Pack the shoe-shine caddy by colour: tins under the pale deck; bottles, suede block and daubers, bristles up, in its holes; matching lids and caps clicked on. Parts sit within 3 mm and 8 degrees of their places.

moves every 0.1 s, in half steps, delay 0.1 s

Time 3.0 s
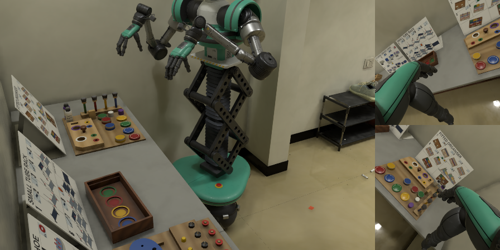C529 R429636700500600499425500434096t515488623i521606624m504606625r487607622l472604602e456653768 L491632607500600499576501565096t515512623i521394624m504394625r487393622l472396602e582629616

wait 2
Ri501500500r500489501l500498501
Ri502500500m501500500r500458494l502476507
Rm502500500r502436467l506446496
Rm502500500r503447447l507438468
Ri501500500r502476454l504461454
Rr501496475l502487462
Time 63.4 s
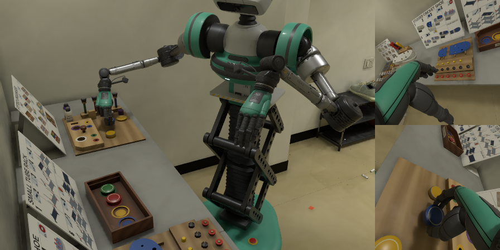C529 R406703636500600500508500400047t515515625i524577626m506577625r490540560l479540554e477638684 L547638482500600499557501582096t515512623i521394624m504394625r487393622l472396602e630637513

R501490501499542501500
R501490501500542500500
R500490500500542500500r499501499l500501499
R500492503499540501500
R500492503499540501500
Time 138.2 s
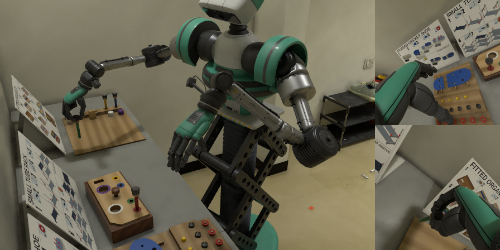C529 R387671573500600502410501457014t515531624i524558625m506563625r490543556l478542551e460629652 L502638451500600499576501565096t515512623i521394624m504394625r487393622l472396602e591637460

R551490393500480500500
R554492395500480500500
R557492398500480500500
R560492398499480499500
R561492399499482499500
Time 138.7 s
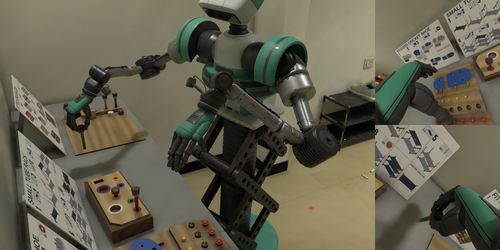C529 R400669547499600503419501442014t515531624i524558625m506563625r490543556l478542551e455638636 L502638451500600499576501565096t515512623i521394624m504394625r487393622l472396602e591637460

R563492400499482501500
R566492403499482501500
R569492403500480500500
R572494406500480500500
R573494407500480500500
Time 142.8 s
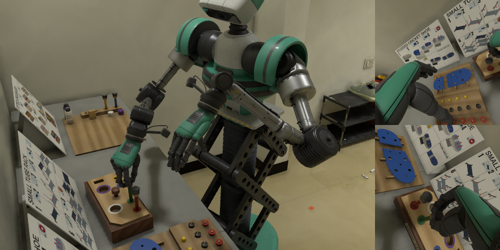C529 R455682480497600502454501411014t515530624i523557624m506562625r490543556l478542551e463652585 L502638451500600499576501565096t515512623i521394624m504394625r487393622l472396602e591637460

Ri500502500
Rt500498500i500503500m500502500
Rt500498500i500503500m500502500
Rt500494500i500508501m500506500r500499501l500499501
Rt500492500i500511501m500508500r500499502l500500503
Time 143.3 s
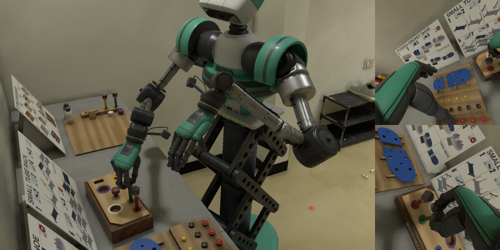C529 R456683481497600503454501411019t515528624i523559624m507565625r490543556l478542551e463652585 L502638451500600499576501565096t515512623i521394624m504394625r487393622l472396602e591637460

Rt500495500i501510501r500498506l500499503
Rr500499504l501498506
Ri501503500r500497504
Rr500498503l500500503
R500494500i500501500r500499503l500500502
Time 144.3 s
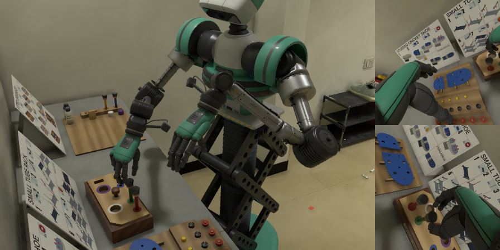C529 R455675481497600502454500411036t515522624i524572625m507573625r490539565l478539559e461650584 L502638451500600499576501565096t515512623i521394624m504394625r487393622l472396602e591637460

R461486559500520500500
R448496582500526500500
R440502597500530500500e483504579
R437508602500532500500e485502586
R436510604500534500500e490498585
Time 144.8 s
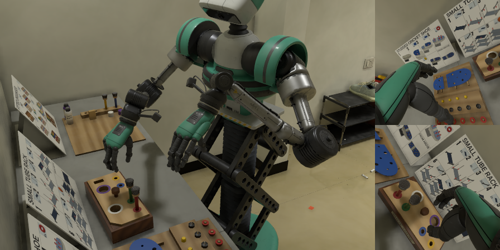C529 R446672496497600502439500421047t514516624i524578625m507578625r490540566l479540560e458651596 L502638451500600500576501565096t515512623i521394624m504394625r487393622l472396602e591637460

R438510605501532499500
R439510607500532500500
R442510606500530500500
R442510606500528500500
R442510606501526499500
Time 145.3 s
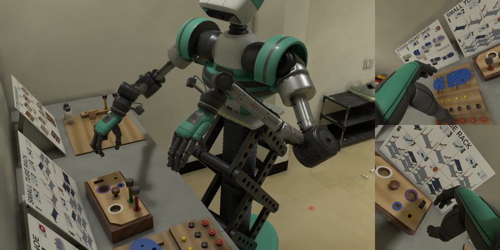C529 R430675522498600502420500440048t514516624i524578625m507578625r490540566l479540560e458650618 L502638451500600500576501565096t515512623i521394624m504394625r487393622l472396602e591637460

R445512609501524499500
R446512608500522500500
R448512609500520500500
R449512610501518501500e512436589
R451512612501516501500e513424587
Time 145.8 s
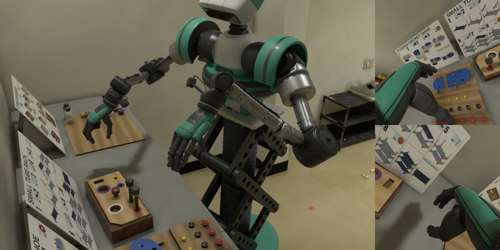C529 R416678549500600502409501458048t514516624i524578625m507578625r490540566l479540560e460642641 L502638451500600500576501565096t515512623i521394624m504394625r487393622l472396602e591637460

R451512612500512500500e516416581
R452512610500510500500e525426571
R455512607500508500500e544470556
R459514608500506500500e560506544
R459518614
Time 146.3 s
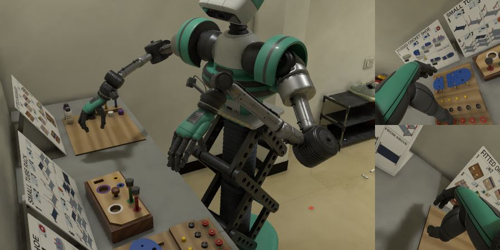C529 R403681576500600502405500468048t514516624i524578625m507578625r490540566l479540560e466625660 L502638451500600500576501565096t515512623i521394624m504394625r487393622l472396602e591637460

R459516617500502500500
R459516617
R462516617500500500500
R464516615501496501500e535498518
R465518617501494501500e526492516
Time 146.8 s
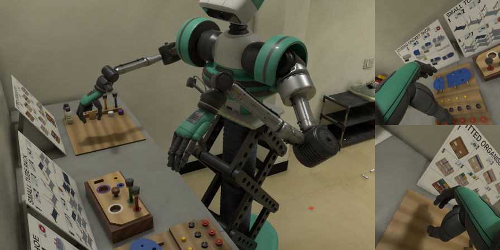C529 R393686605500600501405500469048t514516624i524578625m507578625r490540566l479540560e481630667 L502638451500600500576501565096t515512623i521394624m504394625r487393622l472396602e591637460

R465516617500492500500
R468516616500492500500
R468518616500490500500
R471518616500490500500
R471518616500490500500
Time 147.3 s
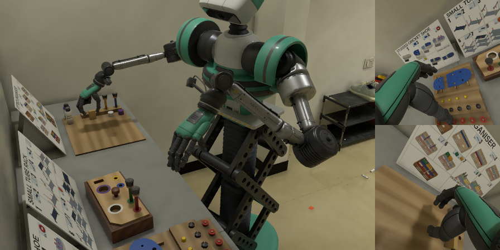C529 R385690634500600500407500463048t514516624i524578625m507578625r490540566l479540560e485628669 L502638451500600499576501565096t515512623i521394624m504394625r487393622l472396602e591637460

R473518613501488501500
R480518597501490501500
R485518573501492501500
R494512540
hold
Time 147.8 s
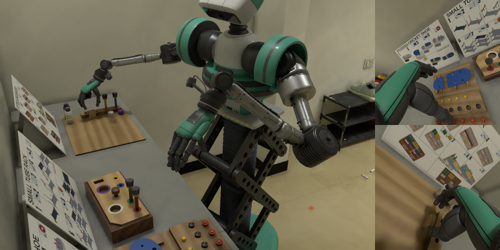C529 R379695659500600500411500455048t514516624i524578625m507578625r490540566l479540560e480630666 L502638451500600499576501565096t515512623i521394624m504394625r487393622l472396602e591637460

hold
hold
R501502499500494500500
R501508499500488500500
R501524499
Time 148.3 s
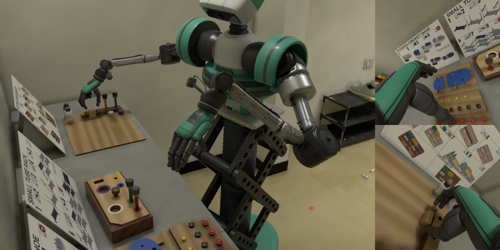C529 R378696661500600500412500453048t514516624i524578625m507578625r490540566l479540560e479630666 L502638451500600499576501565096t515512623i521394624m504394625r487393622l472396602e591637460

R500540500e488508489
R501538501
R501524501
hold
hold
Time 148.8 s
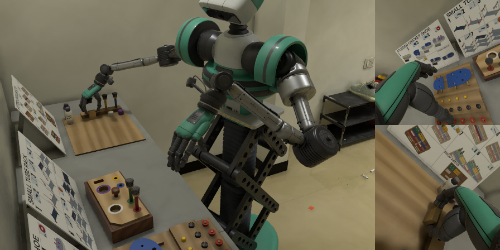C529 R378703661500600500414500449048t514516624i524578625m507578625r490540566l479540560e477632663 L502638451500600499576501565096t515512623i521394624m504394625r487393622l472396602e591637460

hold
Rt501506500i500495500m500495500
hold
Ri500495500
R500500500t500504500i500495500m500496500
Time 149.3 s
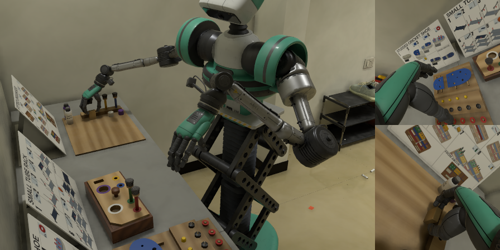C529 R379704661500600500414500450039t515521624i524574625m507574625r490540566l479540560e477632663 L502638451500600499576501565096t515512623i521394624m504394625r487393622l472396602e591637460

Rt500504500i500495500m500496500
Ri500495500m500496500
Rt500504500i500495500m500496500
Rt500499500i500499500m499500500
Rt500505499i499498499m500498499
Rt501511498i499495499m500496499r500500497l500500497
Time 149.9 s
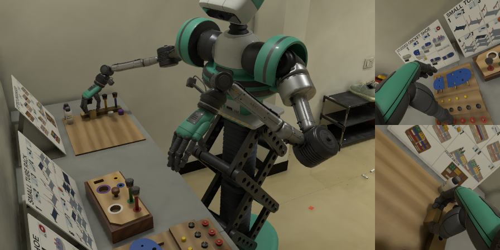C529 R379704661500600500414500450031t515523625i524569626m507570625r490540566l479540560e477633663 L502638451500600499576501565096t515512623i521394624m504394625r487393622l472396602e591637460

Rt501515496i499493498m500494498
Rr500500497
R500488500t501514497i499492498m500493498r500500497l501500498
R500470500m500491498r500500497l501501498
R499464499t500511497i499495499l501501498
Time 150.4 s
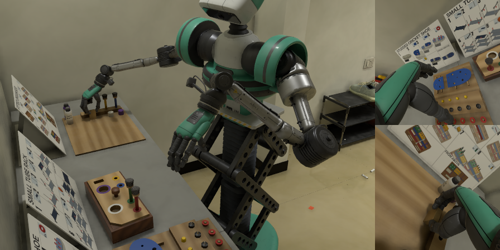C529 R379703661500600500414500450026t516527624i524566625m506570625r490540562l479540556e477632663 L502638451500600499576501565096t515512623i521394624m504394625r487393622l472396602e591637460

Rm500491497r500500497l500500498
R500494500
Rt499512497r500501497l500500498
hold
R504498496
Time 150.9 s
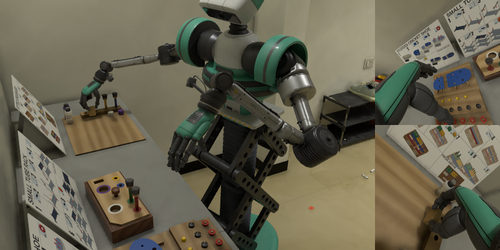C529 R378699661500600500414500450026t516527624i524565625m506569625r491540558l479540553e478631665 L502638451500600499576501565096t515512623i521394624m504394625r487393622l472396602e591637460

R516494477500498500500i499497499r499501499l500501498
R530488452
R546484423500498500500
R554484404500498500500r500502499e552492526
R560484392500496497500
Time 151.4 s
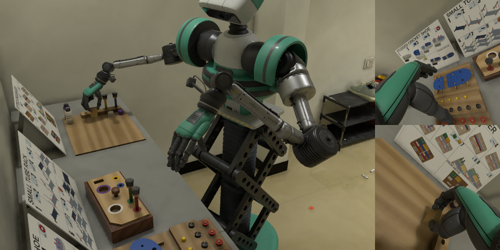C529 R384697653500600501414500449026t516527624i524565625m506569625r490541557l478541551e485631668 L502638451500600499576501565096t515512623i521394624m504394625r487393622l472396602e591637460

R558484391
R555484391499496499500
R554486390
R551488387500496500500
R548488387e491500498
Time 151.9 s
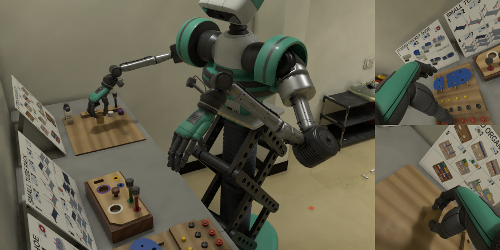C529 R398693626500600501415501447026t516527624i524565625m506569625r490543556l478541551e493630671 L502638451500600499576501565096t515512623i521394624m504394625r487393622l472396602e591637460

R544486386
R542488385500498497500
R538488383499496499500
R535488383500496500500
R533488382500496500500
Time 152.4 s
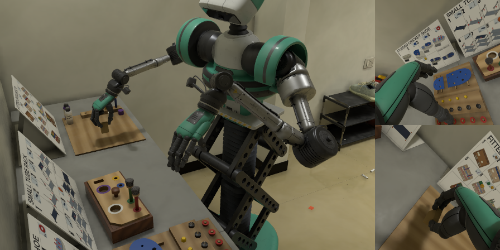C529 R409690597501600502416501445026t516527624i523565625m506569625r490543556l478541551e488631669 L502638451500600499576501565096t515512623i521394624m504394625r487393622l472396602e591637460

R532488381
R528490382
R524492384500498500500t498512497i500497500
R519494383
R518494382
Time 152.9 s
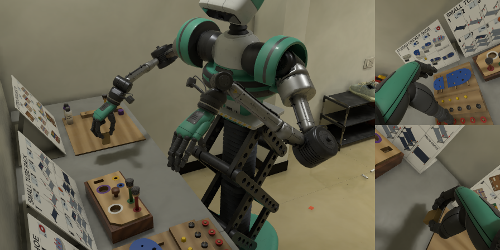C529 R417687568501600502418502443026t516527624i524565625m506570625r490543556l478541551e470632659 L502638451500600499576501565096t515512623i521394624m504394625r487393622l472396602e591637460

R516494377499498499500
R515494376499496499500
R512494376500496500500
R509496376500496500500
R506496376
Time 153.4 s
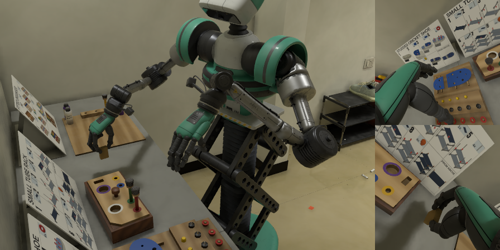C529 R421686537501600503419503441026t515527624i524565625m506570625r490543556l478541551e462649633 L502638451500600499576501565096t515512623i521394624m504394625r487393622l472396602e591637460

R504498379500496500500
R502500397
R500502419
R499502456
hold
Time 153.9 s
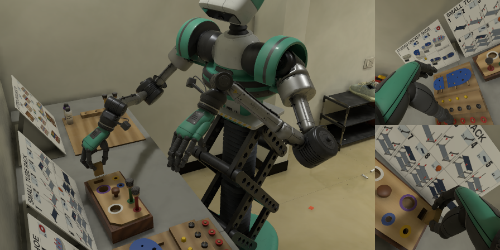C529 R422685510501600504421503439026t515527624i524565625m506570625r490543556l478541551e460654605 L502638451500600499576501565096t515512623i521394624m504394625r487393622l472396602e591637460

hold
Rt501512497m500490496
hold
R499502501494502495500
R495508506486504485500
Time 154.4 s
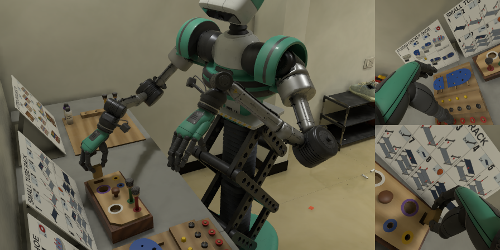C529 R422685508501600503421503439026t515527624i524565625m506570625r490543556l478541551e460654603 L502638451500600499576501565096t515512623i521394624m504394625r487393622l472396602e591637460

R492514509479506476500
R489516512477506471500
R491516510482504475500
R492514506
R493510502
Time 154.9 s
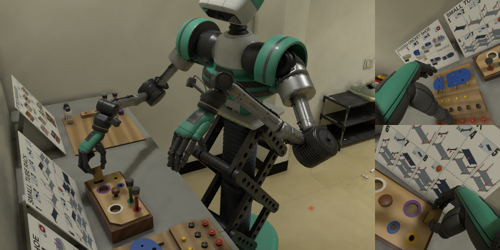C529 R420688509519597488419509442026t516527624i524565625m506569625r490543556l478541551e462656608 L502638451500600499576501565096t515512623i521394624m504394625r487393622l472396602e591637460

R489504501
R493502499503502506500
R504502496509502517500
R512504492517502526500
R517506491520500529500
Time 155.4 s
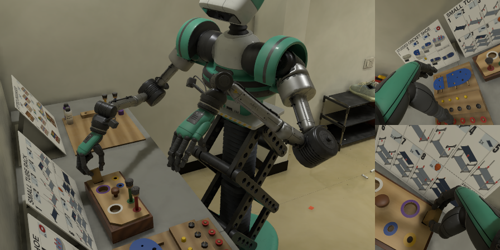C529 R419690509516598490419507442026t516527624i524565625m506569625r490543556l478541551e462656607 L502638451500600499576501565096t515512623i521394624m504394625r487393622l472396602e591637460

R514510491517500523500
R511512494508500512500
R504510498
R501504501
hold
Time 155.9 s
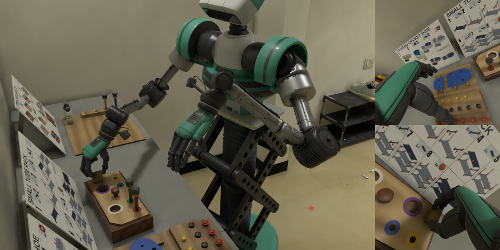C529 R421692508501600500418500443025t516527624i524565625m506569625r490543556l478541551e463657604 L502638451500600499576501565096t515512623i521394624m504394625r487393622l472396602e591637460

hold
hold
R500508500
R501514501t499509498i499498499m500493498
R501512501t500503500i500499500m500498500
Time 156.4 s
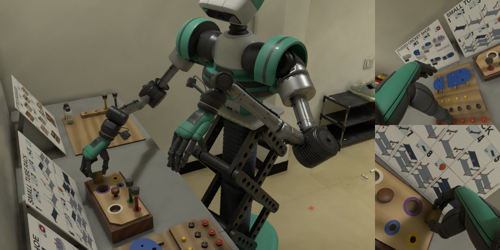C529 R421693508501600499418500443026t516527624i524565625m506569625r490543556l478541551e463657604 L502638451500600499576501565096t515512623i521394624m504394625r487393622l472396602e591637460

Rt500499500i500501500m500501500
Rt500499500i500502500m500501500
Rt500498500i500502500m500502500
Rt500498500i500503500m500502500
Rt500494500i500508500m500505500r500499501l500499501
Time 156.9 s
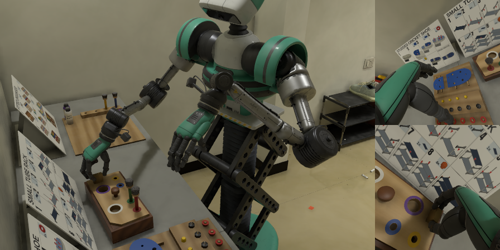C529 R422694508501600499418500443029t515525624i524566625m506572625r490543556l478541551e463657605 L502638451500600499576501565096t515512623i521394624m504394625r487393622l472396602e591637460

Rt500494500i499512500m500506500r500499502l501498503
Rt500495500i499511500m500504500r500498506l500498505
Ri500504500m500501500r500499504
R500496500m500499500r500497504
R500476500t500499500i500498500r500498503l500501503
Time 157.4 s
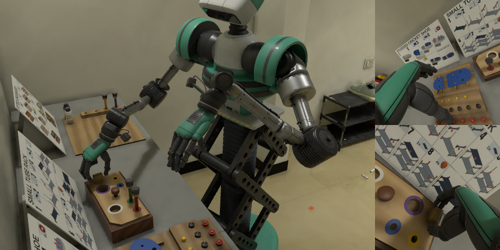C529 R422694508501600500418501443045t515518624i524578625m506578625r490541561l478539555e464657605 L502638451500600499576501565096t515512623i521394624m504394625r487393622l472396602e591637460

R499456501t500501500i500498500m500497500r500500505l501500504
R497454506500502500500t500503500i500499500m500499500
R495468517500506500500t500508499i500497500m500497499r500501501l501500500
R487478545500512500500t500501500i500499500m500499500r500500501l500500501
R478484575500518500500t500505500i499497500m500496500r500500499l500500499e496492555
